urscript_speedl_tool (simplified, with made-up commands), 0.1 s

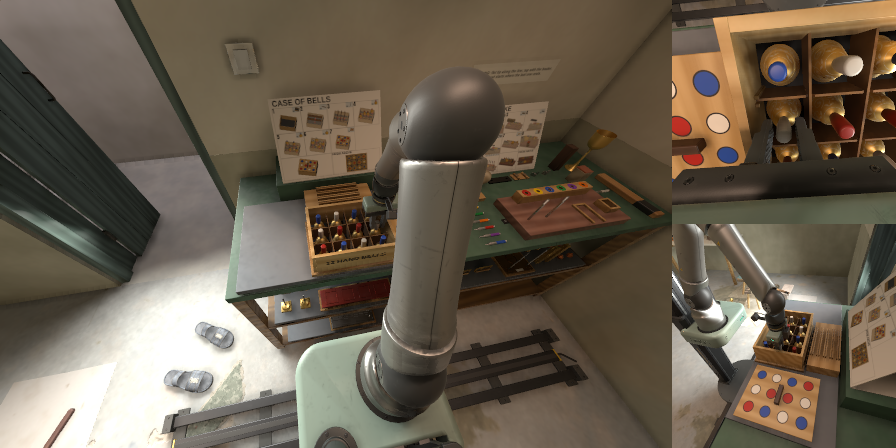R 142 598 486, 0 100 0, -98 0 -19, 26. Camera 702, 0 77 63, 100 0 0

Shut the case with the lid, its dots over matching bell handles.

speedl(in_tool([0.000, 0.000, -0.049, 0.00, 0.00, 0.00]), a=5)
rq_move(184)
